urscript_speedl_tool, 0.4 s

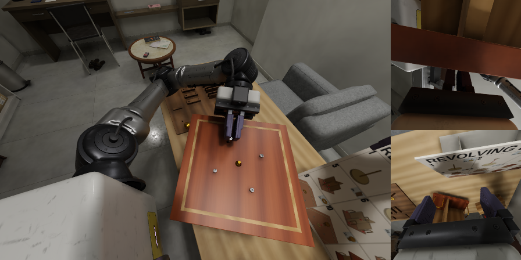R 440 277 87, 0 100 0, 32 0 -95, 94. L 83 266 156, -18 31 -93, 98 0 -19, 8. Base. Head 71 58. Camera 576, 0 85 53, 100 0 0

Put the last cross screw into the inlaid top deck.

speedl(in_tool([0.000, 0.000, 0.000, 0.00, 0.00, 0.00]), a=5) # right
rq_move(0) # right
speedl(in_tool([0.018, -0.003, 0.004, 0.00, 0.00, 0.00]), a=5) # left
rq_move(255) # left
set_base([0.000, 0.000, 0.000])
set_head([0.00, 0.00])
